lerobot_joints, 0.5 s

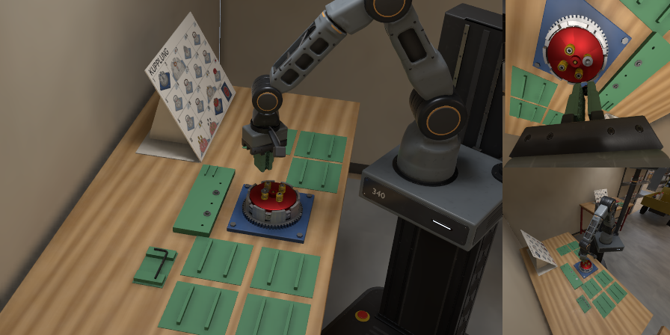R joints 47 24 118 0 38 -118, 330 -290 143, 0 0 -100, 94 -34 0, 9. Torso joints 591. Base. Camera 1421 600 1088, -63 -54 -56, -67 74 4
{"j1.pos": 47.1, "j2.pos": 24.2, "j3.pos": 117.8, "j4.pos": 0.2, "j5.pos": 38.2, "j6.pos": -117.7, "grip.pos": 9, "t1.pos": 591.4, "forward.pos": 0.0, "left.pos": 0.0, "turn_left.pos": 0.0}

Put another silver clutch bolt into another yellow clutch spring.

{"j1.pos": 46.7, "j2.pos": 18.6, "j3.pos": 127.6, "j4.pos": 0.0, "j5.pos": 34.3, "j6.pos": -163.2, "grip.pos": 7, "t1.pos": 591.3, "forward.pos": -0.1, "left.pos": 0.0, "turn_left.pos": 0.0}
